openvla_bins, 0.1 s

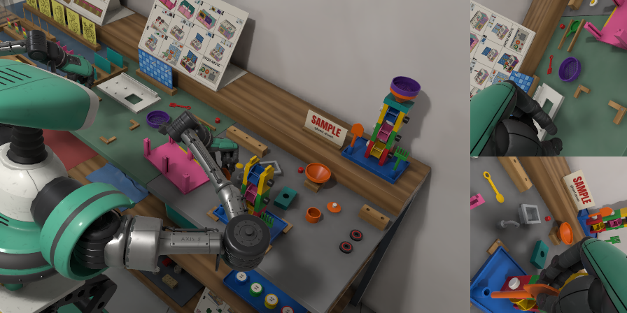R -29 46 1291, 22 87 44, 63 -47 62, 0, tips 15 39 124, 23 53 125, 6 54 125, -10 43 56, -22 42 51. L -472 -207 1458, -21 54 82, -89 24 -39, 0, tips 15 -37 124, 16 -57 126, 6 -44 74, -10 -40 66, -21 -39 59. Base. Camera 1079, 10 -73 -67

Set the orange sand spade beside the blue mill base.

128 129 129 128 129 127 0 128 128 128 128 128 128 128 128 128 128 128 128 128 128 128 128 128 128 128 128 128 0 128 128 128 128 128 128 128 128 128 128 128 128 128 128 128 128 128 128
